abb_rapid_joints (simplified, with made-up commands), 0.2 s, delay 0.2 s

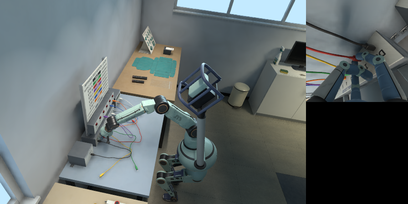R joints -22 33 73 -32 48 43, 646 170 41, 41 -19 -89, 91 -1 42, 17, tips 0 27 105, 9 0 143, -13 1 145. Torso joints 104. Base. Camera 212 1174 1236, 6 -79 -61, -98 -16 10
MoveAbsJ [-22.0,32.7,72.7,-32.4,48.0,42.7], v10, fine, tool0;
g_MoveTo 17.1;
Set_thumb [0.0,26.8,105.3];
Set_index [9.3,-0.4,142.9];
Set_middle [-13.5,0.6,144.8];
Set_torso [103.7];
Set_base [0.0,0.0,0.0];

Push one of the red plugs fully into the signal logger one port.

MoveAbsJ [-15.5,29.5,77.1,-8.8,37.2,27.1], v500, fine, tool0;
g_MoveTo 2.5;
Set_thumb [0.0,26.7,105.0];
Set_index [-0.5,1.4,138.6];
Set_middle [-2.1,1.3,140.2];
Set_base [0.0,-0.1,0.0];
